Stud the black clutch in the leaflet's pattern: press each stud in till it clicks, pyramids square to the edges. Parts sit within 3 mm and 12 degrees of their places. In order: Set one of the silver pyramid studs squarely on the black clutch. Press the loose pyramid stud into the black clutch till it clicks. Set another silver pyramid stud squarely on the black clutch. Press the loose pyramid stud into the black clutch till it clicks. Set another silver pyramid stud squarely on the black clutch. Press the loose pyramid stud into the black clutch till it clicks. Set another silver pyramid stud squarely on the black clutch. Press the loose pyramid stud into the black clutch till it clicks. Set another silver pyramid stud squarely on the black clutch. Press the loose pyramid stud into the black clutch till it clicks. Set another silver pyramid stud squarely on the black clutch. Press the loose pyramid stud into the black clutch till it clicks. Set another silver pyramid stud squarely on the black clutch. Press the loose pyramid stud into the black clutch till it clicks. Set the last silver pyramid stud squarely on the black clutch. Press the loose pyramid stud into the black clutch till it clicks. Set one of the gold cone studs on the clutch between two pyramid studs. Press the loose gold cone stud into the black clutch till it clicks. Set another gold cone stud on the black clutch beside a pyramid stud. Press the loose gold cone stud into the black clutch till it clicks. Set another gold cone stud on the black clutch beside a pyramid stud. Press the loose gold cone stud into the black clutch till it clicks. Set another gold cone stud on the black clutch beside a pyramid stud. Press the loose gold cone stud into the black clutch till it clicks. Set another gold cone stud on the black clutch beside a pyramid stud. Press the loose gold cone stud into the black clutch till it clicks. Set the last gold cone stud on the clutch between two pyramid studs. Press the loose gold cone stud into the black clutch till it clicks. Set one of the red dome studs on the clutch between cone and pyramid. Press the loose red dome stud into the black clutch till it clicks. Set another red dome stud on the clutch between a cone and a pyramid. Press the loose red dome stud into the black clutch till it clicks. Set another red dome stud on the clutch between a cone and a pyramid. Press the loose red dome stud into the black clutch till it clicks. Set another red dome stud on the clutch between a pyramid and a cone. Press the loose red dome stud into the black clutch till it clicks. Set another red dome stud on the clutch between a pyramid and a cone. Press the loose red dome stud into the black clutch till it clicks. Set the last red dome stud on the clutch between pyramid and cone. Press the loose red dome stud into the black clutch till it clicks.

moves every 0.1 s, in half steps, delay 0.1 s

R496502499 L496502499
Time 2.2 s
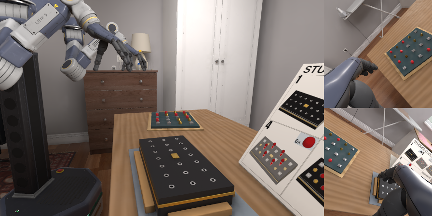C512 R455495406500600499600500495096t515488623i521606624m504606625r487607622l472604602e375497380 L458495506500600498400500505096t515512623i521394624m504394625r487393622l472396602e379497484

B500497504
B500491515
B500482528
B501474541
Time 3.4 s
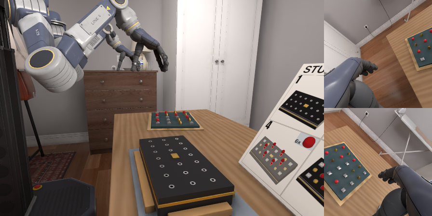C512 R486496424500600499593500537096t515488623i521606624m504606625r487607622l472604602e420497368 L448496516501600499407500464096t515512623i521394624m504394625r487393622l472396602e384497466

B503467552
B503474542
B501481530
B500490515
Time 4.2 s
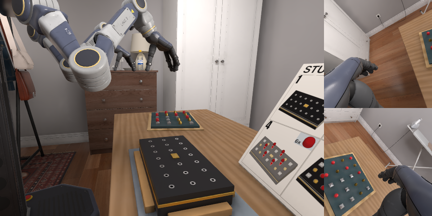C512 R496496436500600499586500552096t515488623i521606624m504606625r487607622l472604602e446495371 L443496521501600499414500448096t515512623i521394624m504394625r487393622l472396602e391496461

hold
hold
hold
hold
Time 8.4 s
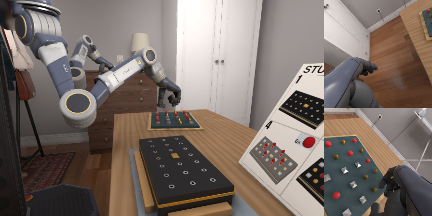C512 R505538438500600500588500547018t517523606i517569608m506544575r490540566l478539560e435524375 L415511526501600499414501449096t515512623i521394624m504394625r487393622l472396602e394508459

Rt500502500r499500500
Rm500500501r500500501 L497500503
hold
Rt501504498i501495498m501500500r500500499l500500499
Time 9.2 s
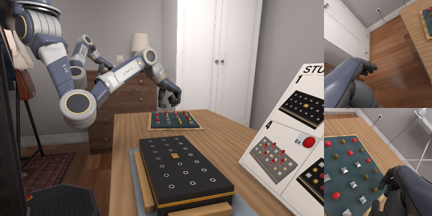C512 R505538438500600500588500547014t518527606i518567607m507544574r490540565l479539559e434524375 L414511527501600499414500448096t515512623i521394624m504394625r487393622l472396602e394507460

hold
hold
R498516502500502500500
R498532502
R500548502500502500500e488510503
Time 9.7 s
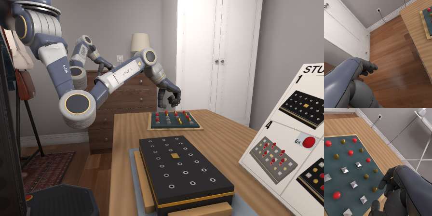C512 R505540438500600500589500546014t518526606i518567607m506543574r490540566l478539560e433525375 L414511527501600499414500448096t515512623i521394624m504394625r487393622l472396602e394507460

R502556502e486510503
R500548502498504500500
R498532502
R496516501
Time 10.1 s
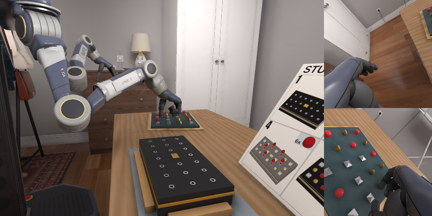C512 R506551439499600500590501544014t518526606i518567607m506543574r490540566l478539560e429528376 L414511527501600499414500448096t515512623i521394624m504394625r487393622l472396602e394507460

hold
hold
hold
R496514501
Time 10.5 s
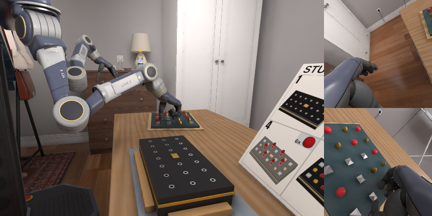C512 R506552438499600500590501544014t518526606i518567607m506543574r490540566l478539560e428528376 L414511527501600499414500448096t515512623i521394624m504394625r487393622l472396602e394507460

R496528501
R496530501
R496522501
R496512501
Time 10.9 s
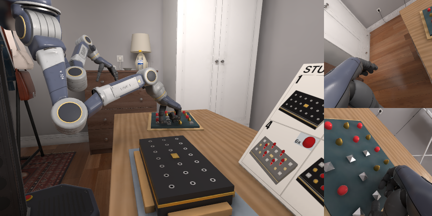C512 R506557439500600500590501544014t518526606i518567607m506543574r490540566l478539560e426530378 L414511527501600499414500448096t515512623i521394624m504394625r487393622l472396602e394507460

hold
R496506501500500500500t499500500i499500501
hold
Rt500504500i500497501
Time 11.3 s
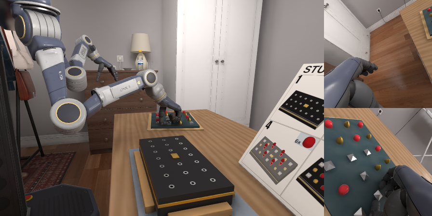C512 R506557439500600500590500544014t518527606i518567607m506543574r490540566l478539560e425530378 L414511527501600499414501448096t515512623i521394624m504394625r487393622l472396602e394507460

Ri500496501
Rt500504501
Rt500498501i500496501
Rt500498500i500496501
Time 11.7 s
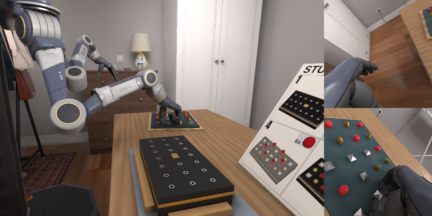C512 R506557439500600500590500544010t517529606i518564607m506543574r490540566l478539560e425530378 L414511527501600499414500448096t515512623i521394624m504394625r487393622l472396602e394507460

Ri501495500
hold
Ri500496500
Ri500496501
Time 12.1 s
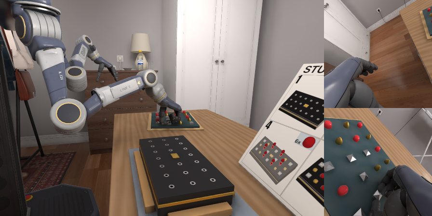C512 R506557439500600500590500544009t517527606i518560607m506543574r490540566l478539560e425530378 L414511527501600499414500448096t515512623i521394624m504394625r487393622l472396602e394507460

Ri500496501
Ri500496501
Ri500496500
Rt500503499i500499499r500500499l501500499
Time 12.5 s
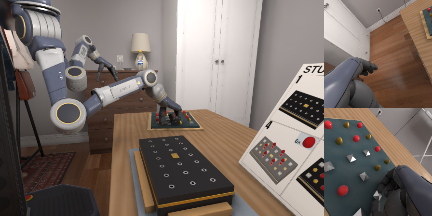C512 R506557439500600500590499544009t517527606i518557608m506543574r490540566l478539560e425530378 L414511527501600499414500448096t515512623i521394624m504394625r487393622l472396602e394507460

Rt501506498i501496498m500500498r500500497l501500497
R494506499t501508497i501494497m501500497
R494496499r500500497l501500497
R494484499m500500497r500500497l501500497
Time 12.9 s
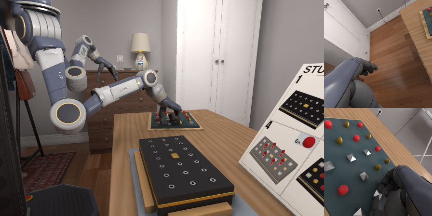C512 R506557439500600500590500544006t517530606i519558607m506543572r490540564l479539558e425530378 L414511527501600499414500448096t515512623i521394624m504394625r487393622l472396602e394507460

R497464495i502492496m500500497r500500497
R499450484500502500500m500500497r500500497l500500498
R502458453500504500500m500500497r500500497l500500498e515480474
R508472421500504500500e499484465
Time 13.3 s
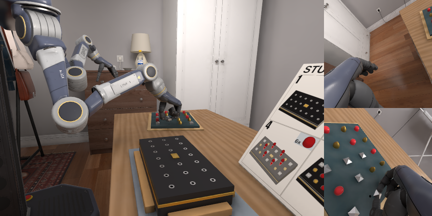C512 R506549436500600500590500543004t517532607i519558608m507543568r490540560l479539554e428528374 L414511527501600499414500448096t515512623i521394624m504394625r487393622l472396602e394507460

R510478404500504500500m500500497r500501497l500501498e490488465
R511480397500504500500e491488467
R511482397498506500500e493484467
R511482397498506500500m500501498r500501499l500501499e497482468
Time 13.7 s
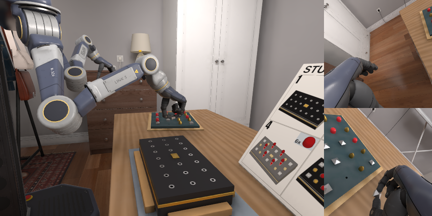C512 R509544417500600500591500541004t517532607i519558608m506543565r490540558l479540552e424527369 L414511527501600499414500448096t515512623i521394624m504394625r487393622l472396602e394507460

R511482397500504500500e499480467
R511486397500504500500e502478469
R510490396500506500500t501503497m500501499r499501499l500501499e504476471
R510492396500506500500
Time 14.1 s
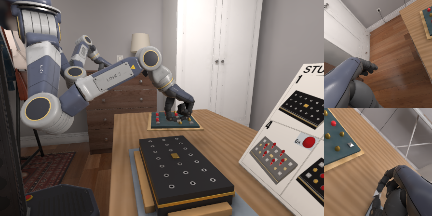C512 R513540391500600500593500536005t517532607i519558608m506544563r490541557l478541551e420523360 L414511527501600499414500448096t515512623i521394624m504394625r487393622l472396602e394507460

R512492395498506500500
R513494397498506500500
R511496397500506498500
R510496396500504498500e518464471
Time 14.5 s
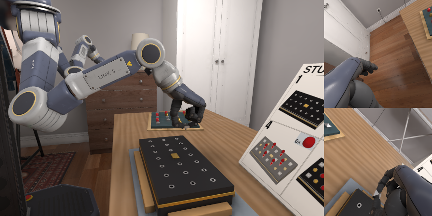C512 R516539367500600500595500532005t517532607i519558608m506545563r490542556l478542551e419519355 L414511527501600499414500448096t515512623i521394624m504394625r487393622l472396602e394507460

R511494397500504500500
R511494397500506500500
R511498399500506498500
R510500404498506498500
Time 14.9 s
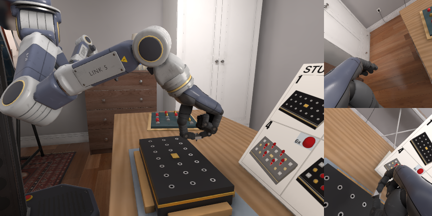C512 R519538343500600500596500529005t517532607i519558608m506545563r490542556l478542551e422511349 L414511527501600499414500448096t515512623i521394624m504394625r487393622l472396602e394507460

R507506419
R505510436500504500500
R501510455500506500500
R498506474
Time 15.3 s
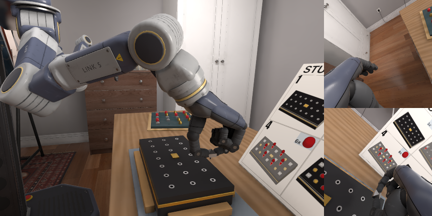C512 R521540326500600500597500525005t517532607i519558608m506545563r490542556l478542551e425506346 L414511527501600499414500448096t515512623i521394624m504394625r487393622l472396602e394507460

R497502488
hold
hold
hold
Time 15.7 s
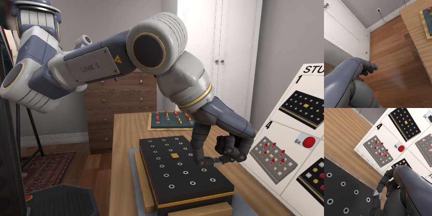C512 R522540323500600500597500524005t517532607i519558608m506545563r490542556l478542551e426505346 L414511527501600499414500448096t515512623i521394624m504394625r487393622l472396602e395507460

R492508502
R490516500500502498500
R490520500e515494503
R492520502
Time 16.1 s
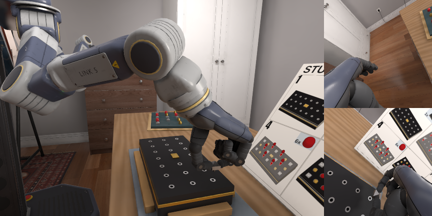C512 R521543323500600500597500523005t517532607i519558608m506545563r490542556l478542551e424506346 L414511527501600499414500448096t515512623i521394624m504394625r487393622l472396602e394507460

R494514501
R495510503
R497508503
R495508503
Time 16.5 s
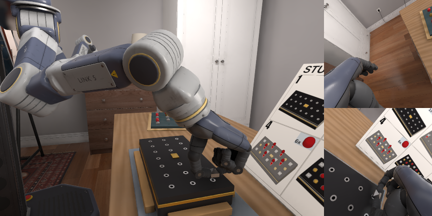C512 R521546323500600500597500523005t517532607i519558608m506545563r490542556l478542551e424507347 L414511527501600499414500448096t515512623i521394624m504394625r487393622l472396602e395507460

R495508503
R495508503
hold
hold
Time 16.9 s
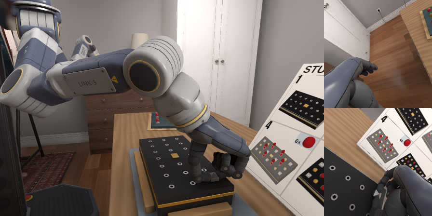C512 R521548323500600500597500523005t517532607i519558608m506545563r490542556l478542551e424508347 L414511527501600499414500448096t515512623i521394624m504394625r487393622l472396602e395507460

hold
Rt501502499i500496498r500501500
Rt501500500i500499500r500500499
Rt500498500i500501500r500499500
Rt500496501i500503500r500499500
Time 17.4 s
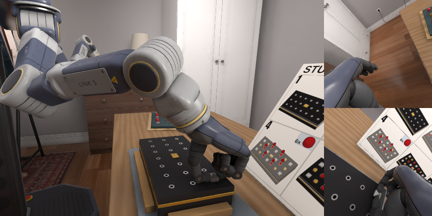C512 R521548323501600500597500523006t518531607i519559609m506545563r490542556l478542551e424508347 L414511527501600499414500448096t515512623i521394624m504394625r487393622l472396602e395507460

Rt499496500i500504500
Rt499497500i500504500r500501500
Rt500500499i499504500m500499504r500500503l500499503
Ri499503499m500498507r500499504
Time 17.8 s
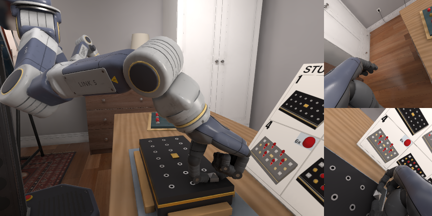C512 R521548323501600500597500523012t517527607i519563609m506545563r490542556l478542551e424508347 L414511527501600499414500448096t515512623i521394624m504394625r487393622l472396602e394507460

R497492503m500499508r500499507l501498506
R497478503t500501500m500499507l500499503
R495476503i499500500m500500505r500500503l500500503
R495488503r500500502l500500502
